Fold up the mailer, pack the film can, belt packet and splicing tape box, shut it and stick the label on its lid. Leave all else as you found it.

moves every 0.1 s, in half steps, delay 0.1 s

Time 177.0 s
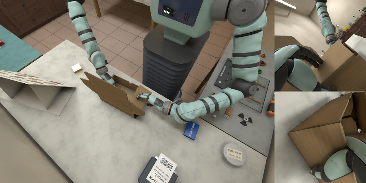C560 R449669348474591467582503443006t513529604i517547604m503549604e423572418 L500649320442576530568565467055t513495604i518427606m504427605e607623322

L471514516496500490500
L484508510496500493500t500499500e488490487
Lm500501500
Lt500498500
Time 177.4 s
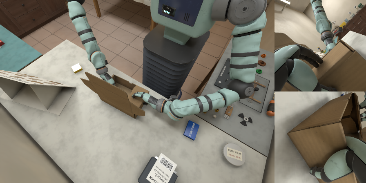C560 R449669348473591467582504443006t513529604i517547604m503549604e423571418 L495652323446580527571560465057t513496604i518426606m504426605e603622320

hold
L496500501499500499500t500499500i500502500
L493502501496502493500t500493500i500504500m500502500
L490504501493504484500t501492500m500503500
L489506503489506477500t500492500i500504500
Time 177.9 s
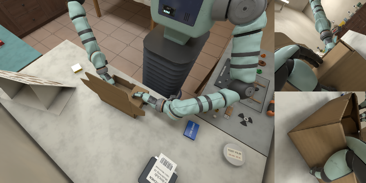C560 R449669348473591467582504443006t513529604i517547604m503549604e423571418 L495652323447581527572559464056t512495604i518427605m504426605e602621318

L490506504486506474500t500493500i500505500m500504500
L490506504485502473500t499493500
L491508503485500470500
L491510503485502470500
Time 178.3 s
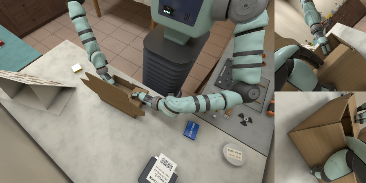C560 R449669348473591467582504443006t513529604i517547604m503549604e423571418 L494654323463590521579543457049t513491604i517431605m504429605e597612310

L494512503484502471500
L494516503484500471500t499492500i500503500m500503500
L496518501484500471500
L499522499485500473500i500504500m500504500
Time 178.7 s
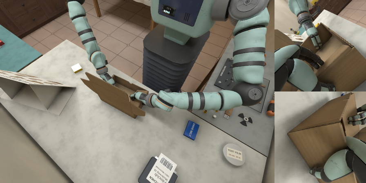C560 R449669348473591468582504443006t513529604i517547604m503549604e424571417 L494657323486599508587516453043t513488604i518433605m504431605e590604304

L500526500488500476500t500492499i500505500m500504500
L500530500491500481500t500492498i500506499m500505499
L501530499493500487500t500491498i500507499m500505499
L503520494495500491500t501490498i500507499m500505499
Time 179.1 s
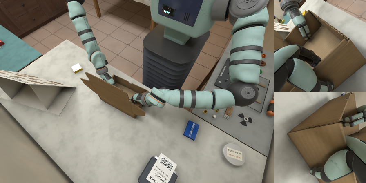C560 R449669348473591468582504443006t513529604i517547604m503549604e424571417 L495663322503600499588497452033t512483604i518438605m504436605e582602303

L503508489t501490499i500506499
L503504489497500497500t501490498i500507499m500504500
L504502490t500490498i499508498m500505499
L504502490t500490498i499510498m500506499
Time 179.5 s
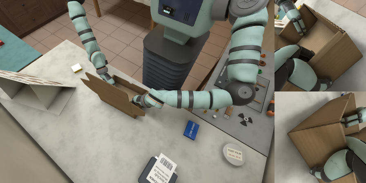C560 R449669348473591468582504443006t513529604i517547604m503549604e424571417 L495665321508600496587492452024t513476603i518440605m504439604e581601303

L503500489t500491498i499511498m500507499
L503500492500500500500t500491498i499513497m500508498
Lt500491498i499514497m500509498
Lt501490497i499514496m500509497
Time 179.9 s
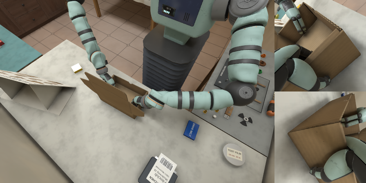C560 R449669348473591468582504443006t513529604i517547604m503549604e424571417 L496665320508600496587491452017t513472603i518442605m504441605e581601303

Lt501489496i500514496m500509497
Lt501487496i500515495m500510497
Lt501486495i500515495
Lt501486495i499516495m500510497
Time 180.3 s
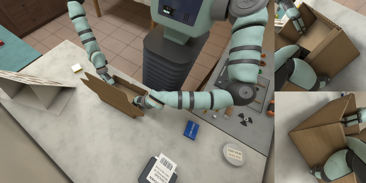C560 R449669348473591468582504443006t513529604i517547604m503549604e424571417 L496666320508600496587491452013t513470602i518445605m504443605e581601303

Lt501484494i499516494
Lt501483494i498516494m500510496
L500498497t502482493i498517494m500511496
Lt502481492i499518493
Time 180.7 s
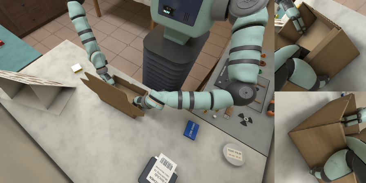C560 R449669348473591468582504443006t513529604i517547604m503549604e424571417 L496666320508600496587491452011t513470602i518446605m503445605e581601303

Lt502480492i500519493m501512495
Lt503479491i500519492m501512495
Lt503478491i498519492
Lt503477489i498520491m500512494
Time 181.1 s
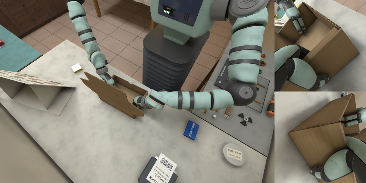C560 R449669348473591468582504443006t513529604i517547604m503549604e424571417 L496666320508600496587491452009t513469602i519448605m504446605e582601303

hold
Lt503476488i497521490m501513494
Lt502475487
hold
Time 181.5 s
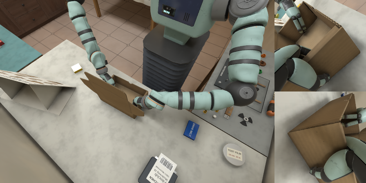C560 R449669348473591468582504443006t513529604i517547604m503549604e423571417 L496666319508600496587491452005t515468602i525451604m503449604e582601303

L497498500499500501500t503473486i497521490m500512495
L497500500491502508500
L499502501483502517500
L499502501478502521500
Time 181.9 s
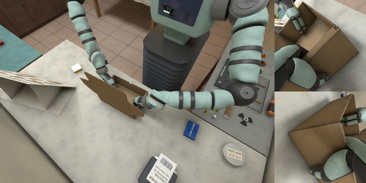C560 R449669348473591468582504443006t513529604i517547604m503548604e424571417 L496666319505600493587492452003t513467602i517451604m504450604e583602303

L499504501477504522500
L499504501477504522500
L499504501477502522500
L497506500478502524500
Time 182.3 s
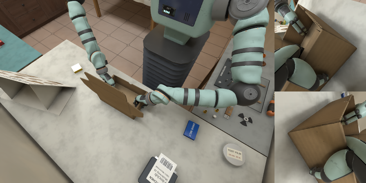C560 R448669348473591468582504443007t513528604i517546604m503548604e424571417 L496666319489597477587498451003t512467602i517452604m504450604e589606305

L499506501478504521500
L500506500487502512500t506473485m500512493
hold
L499506499
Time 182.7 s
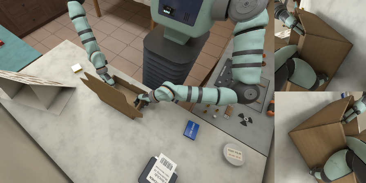C560 R448669348473591468582504443007t513528604i517546603m503548604e424571417 L496666319476591465586503450003t512467602i517452604m504451604e595611309

hold
hold
L494508497494500500500t505478490i499514494m502509495
L492510494492500497500t504482493i500511495m502508496
L490512493493500496500t504486495i500508497m501506497
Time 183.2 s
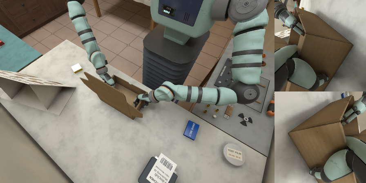C560 R448669348473591468582504443007t513528604i517546603m503548604e424571417 L496666319478591465586502450003t512468602i517452604m503451604e594611309

L490514493494498494500t503488496i501507497m500505497
L493520493t503489496i500505498m499504498
L494524494t503490497i500504499m500503499
L499528496t502488496i500503499m500500501
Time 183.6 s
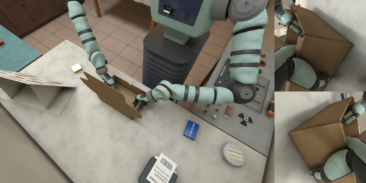C560 R448669348473591468582504443007t513527604i517546603m503548604e424571417 L494667318481590462587497451004t512470603i517454603m504452603e592612309

L499530496t502488496
L500530494t502488496i500502499
Lt503489497
Li500501500
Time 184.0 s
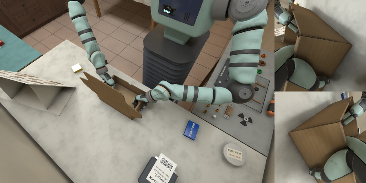C560 R448669348473591468582504443007t512527604i517546603m503548604e424571417 L494668318482591462587497451005t511471604i518454603m504452604e591612309

L499524493497502503500
hold
hold
hold
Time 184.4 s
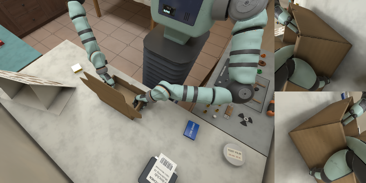C560 R448669348473591468582504443007t512527604i517546603m503548604e424571417 L494668319483591462587496451006t511471604i518454604m504452604e590612309

R501506501 L500512494
R503500500 L500502492t503489497
R513500496494500500500 L507500485496504504500
R526500492494502500500 L516500479498506504500
R534500489494502500500 L523502478498508504500t502491497
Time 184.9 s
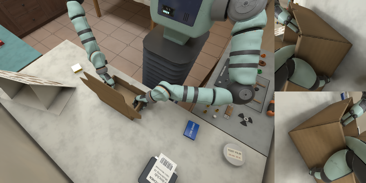C560 R449668348472591468581504442007t513527604i517546603m503548604e424570416 L494668317482590461587495450005t512470604i518452604m504451604e592611308

R536500491494502500500 L526502478498508504500
R534502489497504500500 L526502478500506503500
R533502491497504500500t500512496 L524502479500506503500t501491497
R531502489496504498500 L523502478500508503500
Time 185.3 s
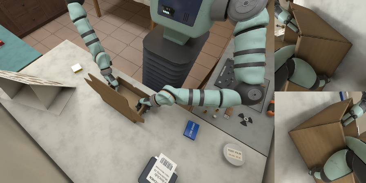C560 R454668346471590468580504440007t514527604i517546603m503548604e426569410 L498668313480590462585496447006t512470604i518452604m504451604e596607306

R530502491 L520502481
R520502495497500500500 L513502488500504503500
L506502494
hold
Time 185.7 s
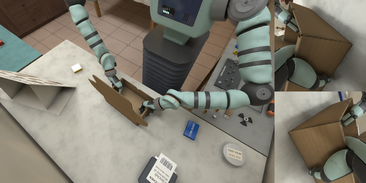C560 R459668343470590469577504437007t513527604i517546603m503548604e428568406 L503668309479590462583496444006t512470604i518452604m504451604e599603304

Rt499512496
Rt499509497 Lt500493498m500501499
Rt500503499i500499500 Lt500498500i500501500m500501500
Rt500499500i500501500m500501500 Lt500501500i500499500m500499500
Rt500499500i500502500m500502500 Lt500501500i500498500m500498500
Rt500499500i500503500m500503500 Lt500502500i500498500m500497500
Rt500498500i500503500m500503500 Lt500502500i500497500m500497500
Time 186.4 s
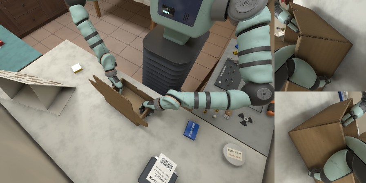C560 R460668343470590469577504437010t513525605i517546603m503549604e428568406 L503668309478590462582496444008t512472604i518451604m504450604e599603304

Rt500495500i500507501m500507501 Lt500506499i500494500m500494500
Rt500495500i500508502m500507501 Lt501508500i500493501m500494501
Rt499495500i500508502 Lt501508500i500494501m500495501
Rt499498500 Lt501504501i500496501m500497501
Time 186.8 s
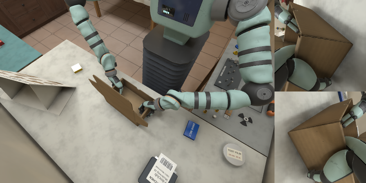C560 R460668343470590469577504437018t513522605i517551604m503554604e428569406 L503668309478590462582496443016t512475604i518447604m504446604e599603304

Ri500503500
Rt500501500m500501500 Lt500499500
Lt500499500i500499500
hold
R501498504499500499500t500498500i500504500m500503500 L503500500503502500500t500502500i500497500m500497500
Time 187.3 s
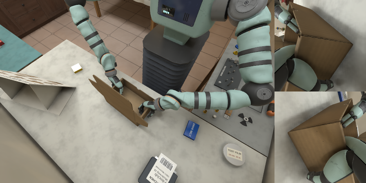C560 R460668343470590469577504437026t513519605i517558605m503558605e428569406 L503668309478590462582496443025t513480604i518442605m504442605e599603304

R498482504509502489500t500497500m500503500 L501484499513502493500t500503500i500496500m500496500
R496464504519502479500 L501466499526502486500i500497500
R496456504525502476500 L501456499530504482500
R496456504526502475500 L501452499532504481500
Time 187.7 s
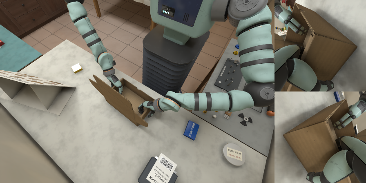C560 R460665343478594476577502436031t513517605i517561605m503561605e428564406 L503665309483594472582497443031t513482605i518439605m504439605e596597300

R496454504526504475500 L500452500532502481500
R497452506525504476500 L500452500530502482500
R496450507519502482500 L503448500521502488500
R491450508510500490500 L507448496513502493500
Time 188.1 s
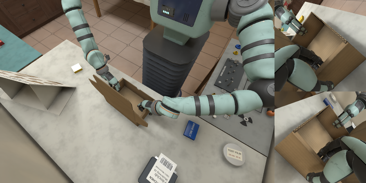C560 R459655345495600495576500434032t513517605i517562605m503561605e429554405 L503655309497600494580499440032t513483604i518438605m504438605e591588297

R486460514504500496500 L516460490
R483476517 L520476486
R487500512 L514500492
R494520506 L506520497
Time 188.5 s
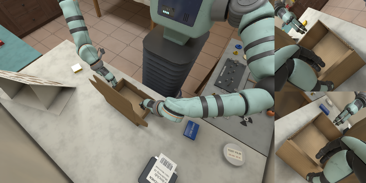C560 R456647347500600500575500434032t513517605i517562605m503561605e428548408 L506647307500600500580500440032t513483604i518438605m504438605e593583295

R497526503 L503524500
R498522504 L503522500
R497528506m500501501 L506530497
R494536506i500501501 L507536496
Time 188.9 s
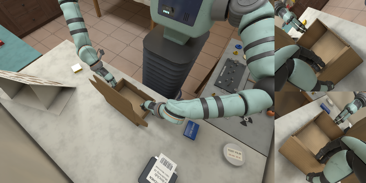C560 R456650348501600499575499434032t513517605i517561604m503561604e428551408 L507650306499600500580501440031t513483604i518438605m504439603e593585296

R494538506i501501502m501502502 L507534496500500494500m500499504
R496502496500500500500 L496502496500500500500m500500504
Rm501503503 Lm500500505
Ri501501501 L499504496500500497500m500497505
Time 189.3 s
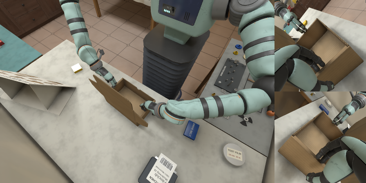C560 R455650348503600497575496434033t513517605i518562605m503562605e427553409 L506650307497600501580503440031t513483604i518438605m504440603e593587297

R500502500503500503500m500502502
Lm499495504
Ri499499499m499502501 L503508500
R501490504504500504500 L506496500497500494500m499495503
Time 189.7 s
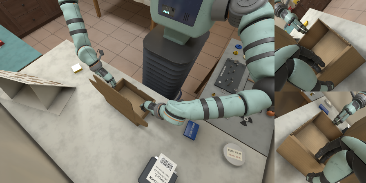C560 R455650347502600498575497434033t513516605i518563606m504561605e427553409 L506650306496600501580503440031t512483604i518438605m504440605e594586296

R505474509506502506500 L510478502497500491500m500494503
R507472507504502504500 L508476503499500493500
R504482504m500499499 L506484503m500501498
R503494503501500501500 Lm500503497
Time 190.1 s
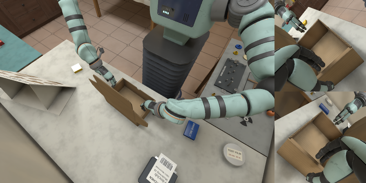C560 R456646348500600500575500434033t513516605i517562605m503563606e428547408 L507647306500600500580500440034t513483604i518438605m503435608e594583295

hold
hold
hold
L507468493500496500500t500504500i500496500m500496500
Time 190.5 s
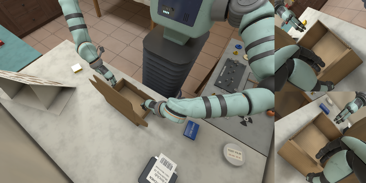C560 R456646348499600501575501434033t513516605i517562605m503562605e429546408 L508646306501600500580499440032t512483604i518438605m503438605e594583295

L520446481500492500500t500510500i500491500m500491500
R503496503 L542464457499480501500t500515500i500486500m500486500
L562496435499470501500t500518500i500483500m500483500
L572510428500466503500t500518499i500484500m500482500
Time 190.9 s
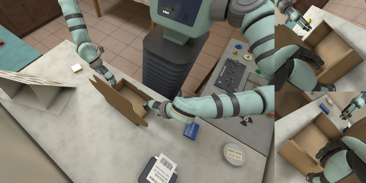C560 R456646348499600501575501434033t513516605i517562605m503562605e429546408 L512639300501600499584499446048t512491605i518430605m503430606e600578295

L575512428500466503500t500518496i500482496m500481497e563486514
L581512434500464500500t500518494i500482493m500482494
L585510444500464500500t500518491i499485491m500481490
L590508452499464501500t499514492
